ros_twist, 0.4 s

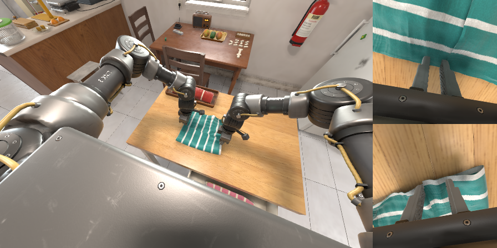R 476 -52 872, 0 0 -100, -100 0 0, 36. L 517 186 867, 8 4 -100, -100 0 -9, 18. Base. Camera 115 26 1522, 50 20 -84, 37 -93 0

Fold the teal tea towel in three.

right_twist: {linear: {x: 0.048, y: 0.008, z: 0.038}, angular: {x: 0.05, y: 0.00, z: 0.00}}
right_gripper: {position: 0.036}
left_twist: {linear: {x: 0.063, y: -0.002, z: 0.016}, angular: {x: -0.04, y: 0.07, z: 0.00}}
left_gripper: {position: 0.024}
cmd_vel: {linear: {x: 0.000, y: 0.000}, angular: {z: 0.000}}
